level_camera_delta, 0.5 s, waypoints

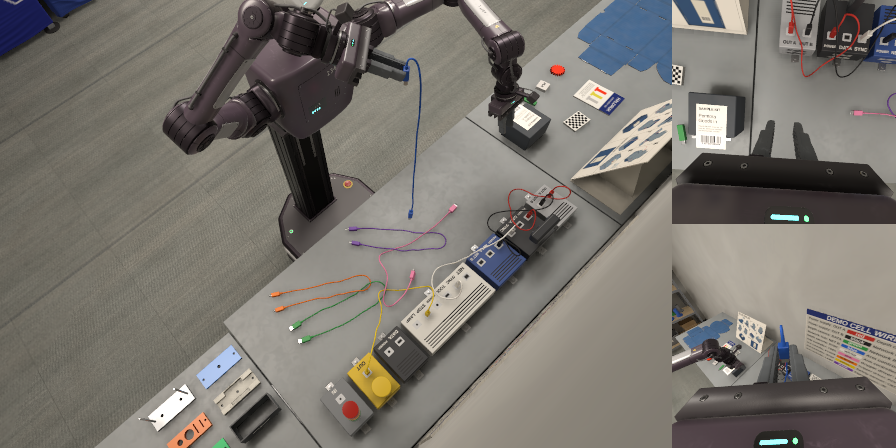R 54 683 688, 90 41 -13, -14 0 -99, 15. L 418 1226 957, 17 97 -19, -75 0 -67, 26. Base. Camera 1438, -9 88 46, 99 10 0

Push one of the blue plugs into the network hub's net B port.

R501500500500500500485 L500500500 B500500500
